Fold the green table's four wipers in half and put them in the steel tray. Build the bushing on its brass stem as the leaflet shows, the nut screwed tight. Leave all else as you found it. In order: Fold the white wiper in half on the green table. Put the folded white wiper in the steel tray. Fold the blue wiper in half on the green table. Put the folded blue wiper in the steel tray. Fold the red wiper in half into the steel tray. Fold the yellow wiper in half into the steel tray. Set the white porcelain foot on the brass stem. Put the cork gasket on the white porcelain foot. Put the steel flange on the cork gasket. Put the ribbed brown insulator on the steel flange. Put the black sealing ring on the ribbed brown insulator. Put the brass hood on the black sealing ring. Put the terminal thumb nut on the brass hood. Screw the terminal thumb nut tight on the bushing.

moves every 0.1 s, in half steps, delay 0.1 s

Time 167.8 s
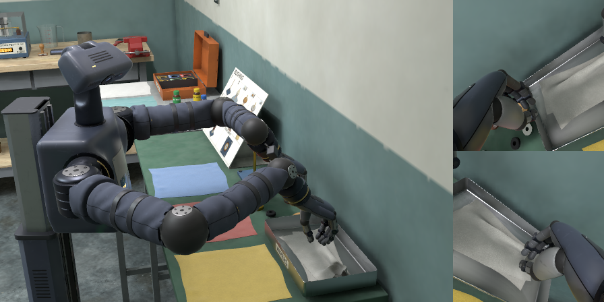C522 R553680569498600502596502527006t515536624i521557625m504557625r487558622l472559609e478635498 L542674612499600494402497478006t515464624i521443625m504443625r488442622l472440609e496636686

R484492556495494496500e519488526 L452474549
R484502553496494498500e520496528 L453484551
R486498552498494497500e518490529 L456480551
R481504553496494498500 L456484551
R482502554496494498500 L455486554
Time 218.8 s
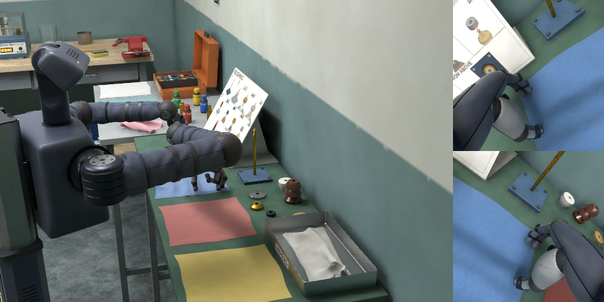C522 R481700684493600502597507524061t515509624i524586625m506583625r490540566l479539559e498637607 L470700736494600495403494476060t515491624i524415625m507417625r490459566l479461560e370652738

Rm501511501
Lm500488502
hold
R507504503m500511501 L506508501i499500500m500487501
R508500504 L504502499i500501500
R508492504500500503500 L503496500498500504500i500502500
R504486502 L500490500m499491501
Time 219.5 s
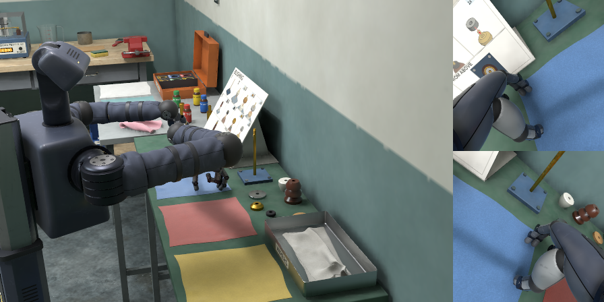C522 R482700685492600501597507524063t515509624i524585625m506589626r490540566l479539559e499637607 L471699735494600495403493476064t515491624i523414625m507411626r490459566l479461560e370652738

R500484500m500499500 L495486496m499496500
R493488497m500493499 L487490495m500504500
R486494498m500492499 L479494495m500509499
R478498496m500494499 L475498493m500509499
R471500494m500497500 L474500494m500506499
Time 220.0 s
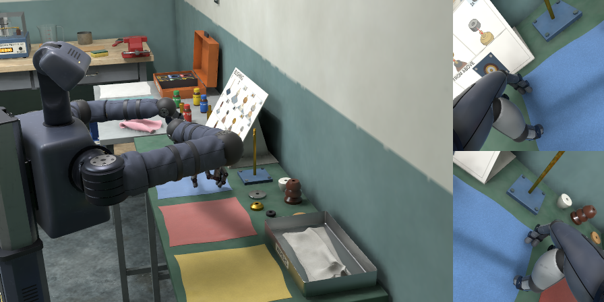C522 R481697684492600501597508524062t515509624i524585625m506587625r490540566l479539559e499635607 L468697735493600495403492477063t515491624i524415625m506411626r490459566l479461560e368651739

R467500492 L471500494
R470502492 L473500493
R477504495 L478504493
R485508496 L485508496
R492510499 L492510499
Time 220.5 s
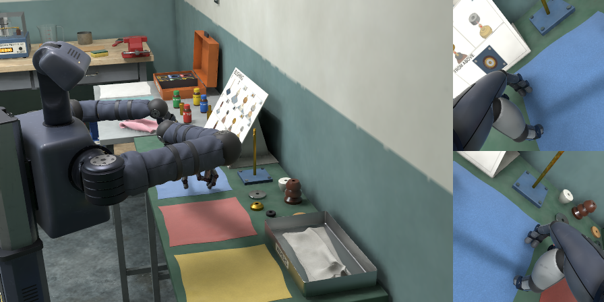C522 R473697683492600502597508524061t515509624i524585625m506585625r490540566l479539559e497636609 L461698733493600495403492476061t515491624i524415625m506415625r490459566l479461560e361651739

R494510499 L494508499
hold
hold
hold
R503500500 L503502500
R506500501 L507502503
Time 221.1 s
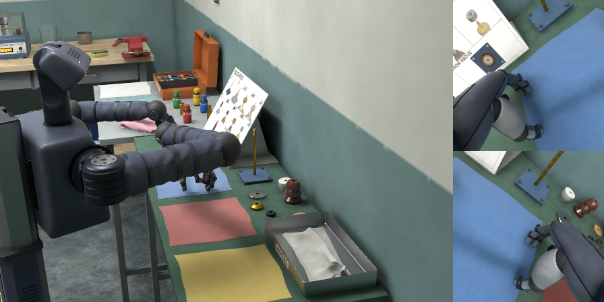C522 R472699683492600501597508524061t515509624i524585625m506585625r490540566l479539559e497637610 L460699733493600495403492476061t515491624i524415625m506415625r490459566l479461560e360651739

R508502501e500494500 L508502501
R508502501 L508502501
R506500501
hold
hold
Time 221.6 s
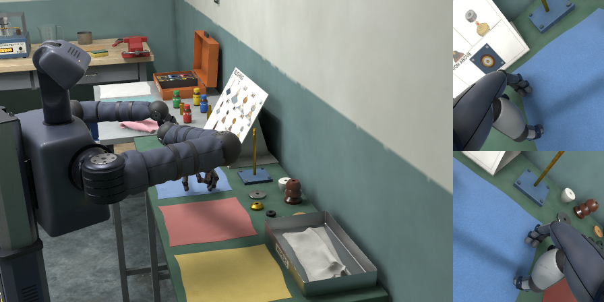C522 R474699683492600501597508524061t515509624i524585625m506585625r490540566l479539559e497636609 L461700733493600495403492476061t515491624i524416625m506416625r490459566l479461560e361651739

hold
R500502500 L502502499m500499501
L500504500
hold
R500502500 L499504498
R500504500 L499506498
hold
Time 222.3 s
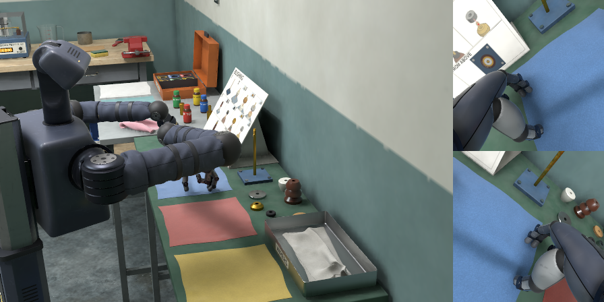C522 R474700683492600501597508524061t515509624i524585625m506585625r490540566l479539559e497637609 L461700733493600495403492476060t515491624i524416625m506416625r490459566l479461560e361651739

hold
R500502500 L500506500m501498501
hold
L499508498
hold
Lm500497501
hold
Rm500499500
hold
R500504500
R497502500 L496506498m500497501
R492502499 L492506496
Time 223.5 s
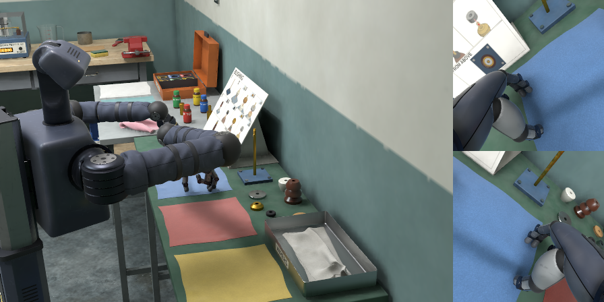C522 R474700683492600502597507524061t515509624i524585625m507585625r490540566l479539559e497637609 L461700733494600495403493476060t515491624i524416625m506416625r490459566l479461560e361651739

R489502498 L489506495m500497501
R488502497m499498501 L488506497
R486502498m499497501 L485506496m501500501
R486502498 L485508496m501503501
R485504496m500495500 L485508496m501506500
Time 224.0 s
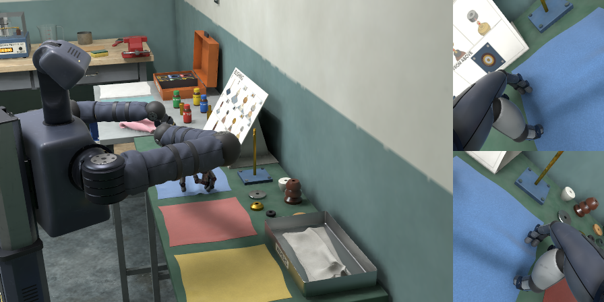C522 R472700682492600502597507524063t515509624i524585625m506588626r490540566l479539559e497637610 L459699733494600495403493476064t515491624i524416625m506408626r490459566l479461560e359651739

R485504496m500494500 L482508496m501509500
R483504497m500493499 L482508496m500510499
R483504497 L483506497m500511499
R486504498m500494499 L485506496m500510499
R492502499m500496500 L489506498m500508500
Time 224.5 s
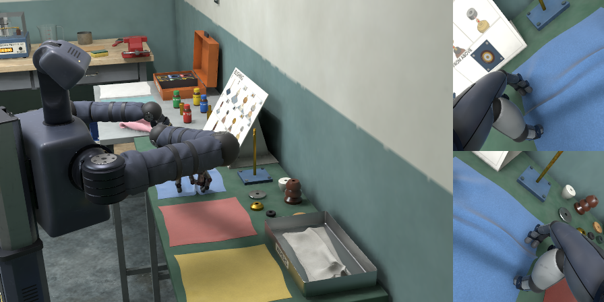C522 R468700682492600502597507524061t515509624i524585625m506584625r490540566l479539559e496637611 L456700732494600495403493477061t515491624i524416625m507415625r490459566l479461560e356651739

R493502497 L492504499
Lm499505500
Rm500498500 Lm499504500
Lm499503500
Rm500499500 Lm499502500
Lm499501500
Rt500503500i500497500m500496500 Lt500497500i500502500m500505500
R497504500t500506500i500495500m500495500 L496504501t500494500i500505500
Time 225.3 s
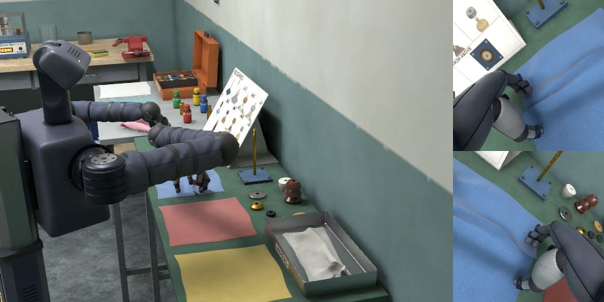C522 R467700681492600502597507524060t515509624i524585625m506583625r490540566l479539559e496638612 L455700731494600495403493477059t515491624i524416625m506418625r490459566l479461560e354651739

R496504501500502500500i500495500 L493506500
R493504500t500505500i500495500m500500501 L492506499500498500500t500495500i500505500m500505500
R492502499500500500500t500504500i500495500m500501500 L492506499t500496500i500505500m500501500
R492504499t500504500i500495500 L492506499t500496500i500505500
R494504499t500504500i500495500 L492506499t500496500i500505500
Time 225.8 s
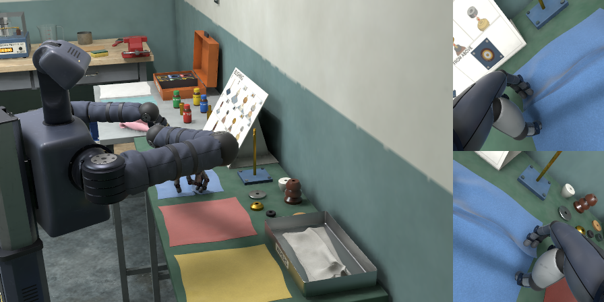C522 R466700681493600502597506523050t515516624i524577625m506585625r490540566l479539559e495638612 L454700731495600495403494476048t515484624i524423625m507420625r490459566l479461560e353651739

R494504499500500500500t500504500i500495500m500499500 L492506499500500500500t500496500i500505500m499500500
R493502500i500495500m500500501 Lt500496500i500505500
R493502500t500503500i500495500 L492506499i500505500m500501500
R494504499500500500500t500503500i500495500m500499500 L491506501t500497500i500505500m501500500
R494504499t500503500i500495500m500499500 L491506501498500501500t500497500i500505500m501500500
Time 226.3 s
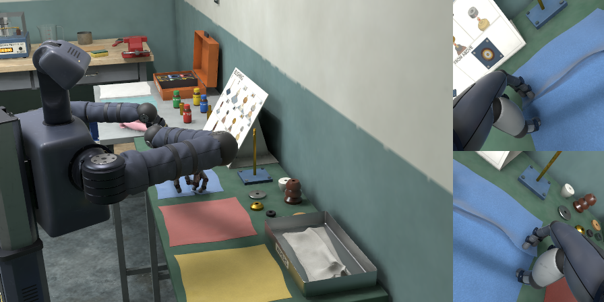C522 R465700681494600502597506523043t515521624i524569625m506588626r490540566l479539559e495638613 L453700731496600495403495476041t515479624i524430626m506416625r490459566l479461560e352650738

R493504500t500503500i500495500m500499500 L492506499t500497500i500506500
R492504499500500500500t500503500i500495500m500499500 L492506499500500500500t500497500i500506499m499500500
Rt500503500i500495500m500499500 L492506499t500497500i500507499
R494504499t500503500i500495500m500499500 Lt500497500i500507499
R494502499t500503500i500495500m500499500 L494506499t500497500i500501500
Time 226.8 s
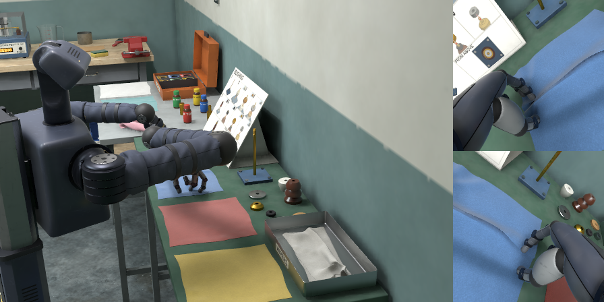C522 R464700681495600502597504523038t515525624i524563625m506591625r490540566l479539559e494638614 L452700731497600495403496476035t515475624i524434626m507416625r490459566l479461560e350650738

R492502499500500500500t500503500i500495500m500499500 L492508499t500497500
Rt500503500i500495500m500499500 L492508499500500500500t500496500
R494504499t500503500i500495500 L492508499
R494502499500500500500t500503500i500494500m500499500 L492508499t500496500
R494502499t499503500i500494500m500499501 L492510499
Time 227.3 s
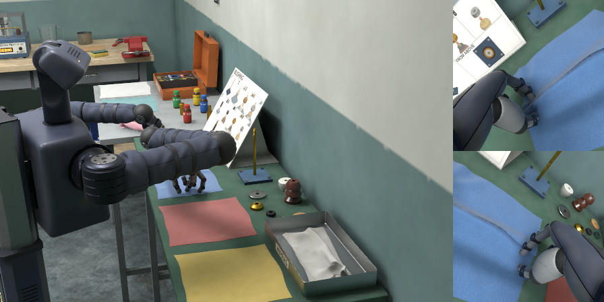C522 R463700680496600502597504523030t516529624i524554626m506594625r490540566l479539559e494638615 L451700731498600496403497476032t516471624i524433626m506416625r490459566l479461560e349650738

R494502499t499503500i500494499m500499500 L492510499t499496500
R496502501500500500500t500503500i500495498
Rt500503500m500499500 Lt499496500
Rt500503500i500499500 Lt500496500
R500502500t500503500 L496508498t500496500
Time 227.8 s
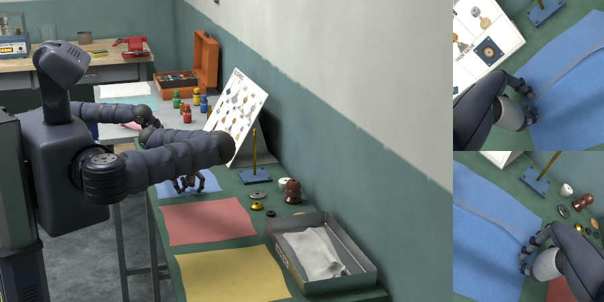C522 R462700680497600503597503523023t515534624i524547624m506596625r490540566l479539559e493638615 L450700731498600496403497476028t515467625i524432626m506416625r490459566l479461560e348650738

Rt500503500 Lt500495499
Rt500503500 Lt500495499
Rt500503500 Lt500495499
Rt500504500
Rt500504500
Rt500504500 Lt499496500
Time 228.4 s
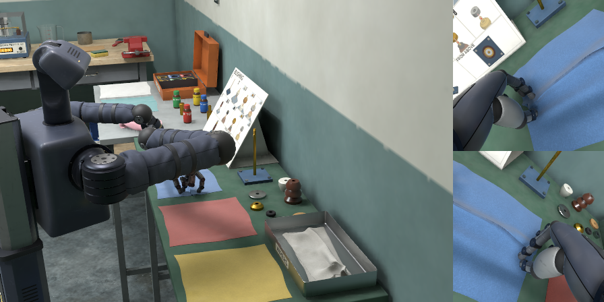C522 R462700680497600503597503523019t515538625i524548625m506596625r490540566l479539559e493638615 L450700730498600496403497476024t516463625i524432626m506415625r490459566l479461560e348650738

Rt500505500
Rt500507500
Lt500493499
Rt500505499i499500500m500495501 Lt500494500m500504501
R503500500t501484499i499517501m500468500 L497506500t500515499i499495499m500515500
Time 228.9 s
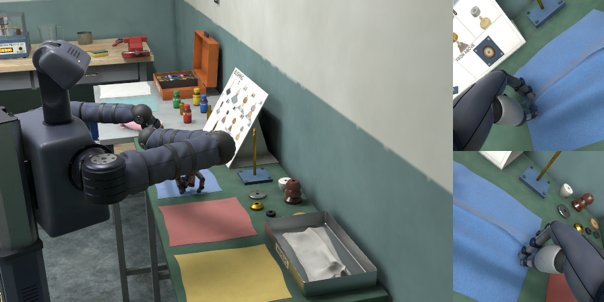C522 R462700680497600503597503523016t514542626i525549625m506596625r490540566l479539559e493638615 L450700730498600496403497476023t515461625i524432626m506415625r490459566l479461560e348650738

R503496500t501471498i500529500m500472499 L497502500t500535497i499484499m500508501
R501492502500498503500t502473500i500532500m499479499 L498500501500502503500t500541494i499478498m500503500
R503490500t500478499i499523499m499496498 L498496501t500522498i500486499m500496500
R503492498i499519499m500501499 L498496501t500504500i500496500m500495500
Ri498513498m500504499 L500496500t500494502i500502501m500495500
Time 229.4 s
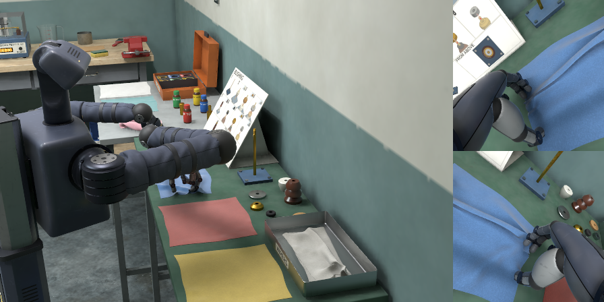C522 R462699680496600502597504524049t516513625i524581626m506572625r490540566l479539559e494637614 L450699731497600496403496477065t515496623i523413624m506420626r490459566l479461560e348650738

Rm500509501 Lt500496501m500496500
Rm500510501
Ri500500501m500508501
Ri501495501m500506500
Ri501494501m500503500
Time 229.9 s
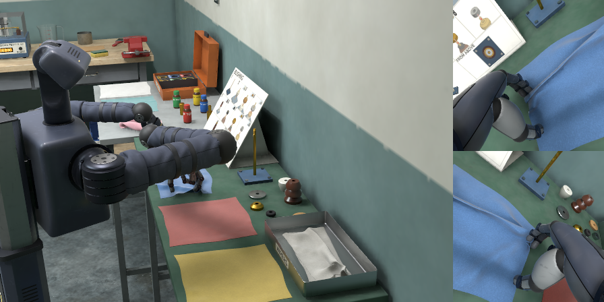C522 R462698680496600502597504524063t515509624i523591625m506583625r490540566l479539559e494637614 L450699731497600496403496477061t515491624i523415625m506416626r490459566l479461560e348650738

Rm500501500
hold
R500498500i500499500 L500498500
R500494500 L500494500
R500490500501500502500 L502490499
R500486500 L502484499
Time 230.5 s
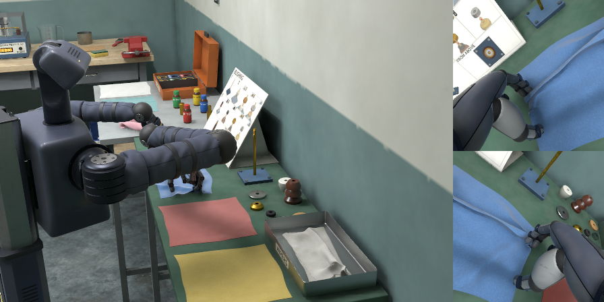C522 R463698680495600502597504524061t515509624i524585625m506585625r490540566l479539559e494637614 L450699731497600496403496477061t515491624i523415625m506416626r490459566l479461560e348650738

R502484499 L503480500
R503484500498500501500 L504480499
R503486500 L506484501
R503488500 L506488501
R506492501501500502500 L508490501500500503500
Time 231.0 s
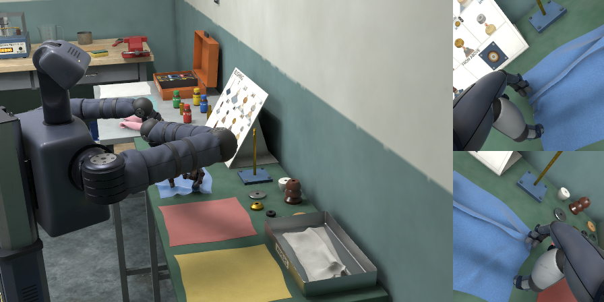C522 R463694680494600502597505524061t515509624i524585625m506585625r490540566l479539559e495635614 L451694731497600496403496477061t515491624i523415625m506416626r490459566l479461560e349649738

R511494502 L511492502
R517496503500500503500 L517494503
R520496503 L520496503
R521496505 L521498505498500501500
R521498505 L521498505
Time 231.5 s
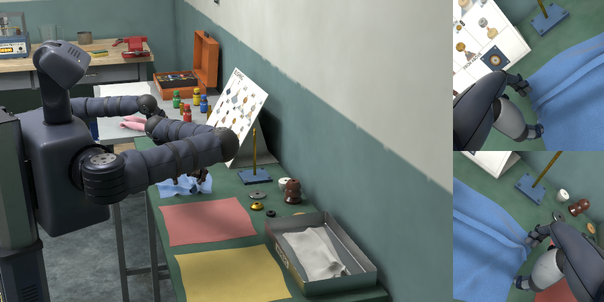C522 R466692681493600502597507524061t515509624i524585625m506585625r490540566l479539559e496635611 L454692731495600495403494477061t515491624i523415625m506416626r490459566l479461560e353649739

R521500505 L521500505501500502500
R518502504 L518502504
R515506504 L514506502
R511510502 L511508502
R510512500 L510510503
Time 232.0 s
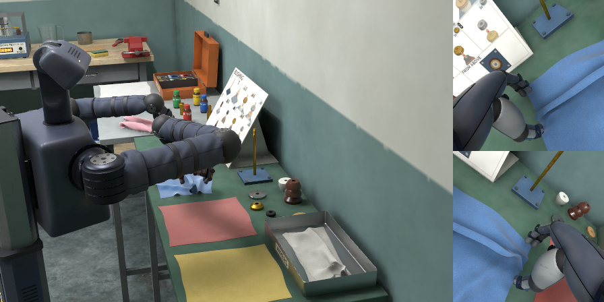C522 R471693682493600502597507524061t515509624i524585625m506585625r490540566l479539559e497635610 L459693733494600495403493477061t515491624i523415625m506416626r490459566l479461560e359649739

R508510501 L508510501
R506506501 L504508499
hold
R500500500498502501500
hold
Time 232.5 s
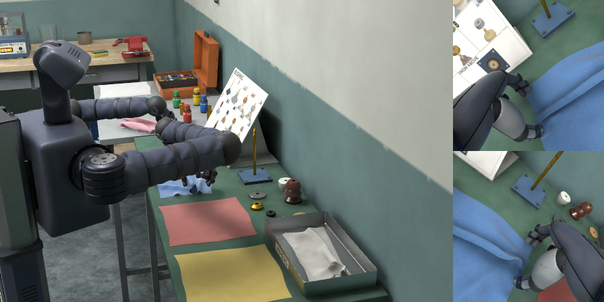C522 R473695683493600502597507524061t515509624i524585625m506585625r490540566l479539559e497636609 L461695733494600495403493477061t515491624i523415625m506416626r490459566l479461560e360650739

R500500500500500500500
Rt500507500i500492500m500493500 L501500502t500492500i500507500m500508500
R502498499t500512500i500487500m500488500 L504498502t500488500i500512500m500512500
R504496499i500488500m500488500 L507498500t500488500i500512500m500512500
R508494501t500510500i500488500m500488500 L510496500t500490500i500512500m500513500
